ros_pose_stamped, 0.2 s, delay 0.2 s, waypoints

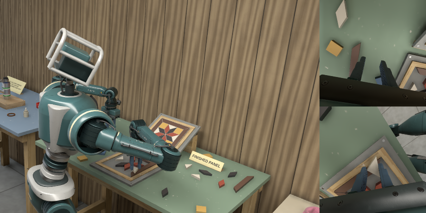R 326 -82 66, 0 -1 -100, -100 8 0, 28. L 378 340 97, 0 0 -100, 35 -94 0, 36. Base. Camera -456 -1486 923, 51 80 -32, 86 -51 8
right_pose: {position: {x: 0.3264, y: -0.0815, z: 0.0663}, orientation: {x: 0.678, y: -0.735, z: 0.001, w: 0.004}}
right_gripper: {position: 0.0284}
left_pose: {position: {x: 0.3781, y: 0.3404, z: 0.0970}, orientation: {x: 0.984, y: 0.176, z: 0.000, w: 0.000}}
left_gripper: {position: 0.0363}
base: {forward: 0.0000, left: 0.0000, turn_left: 0.000}

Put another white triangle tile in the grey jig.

right_pose: {position: {x: 0.3039, y: 0.0079, z: 0.0620}, orientation: {x: 0.805, y: -0.593, z: -0.002, w: 0.002}}
right_gripper: {position: 0.0261}
left_pose: {position: {x: 0.3780, y: 0.3405, z: 0.0969}, orientation: {x: 0.984, y: 0.177, z: 0.001, w: 0.001}}
base: {forward: -0.0005, left: 0.0000, turn_left: 0.000}
